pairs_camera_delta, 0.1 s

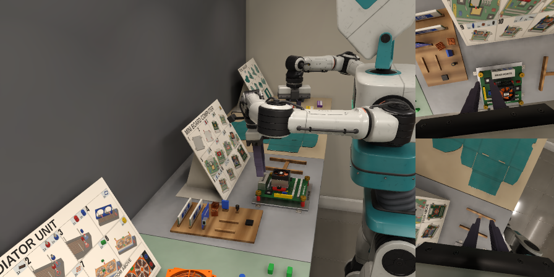R 361 -60 1676, 3 93 35, 100 0 -10, 26. L 186 113 1379, 15 94 32, 30 -35 89, 26. Base. Camera 722, -3 -93 -36

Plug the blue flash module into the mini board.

R: position x=+0 y=+0 z=+0 grip=-1 | L: position x=-44 y=+20 z=-19 rotation rx=+0.9 ry=-1.4 rz=+2.2 | base forward=+0 left=+0 turn_left=+0.0
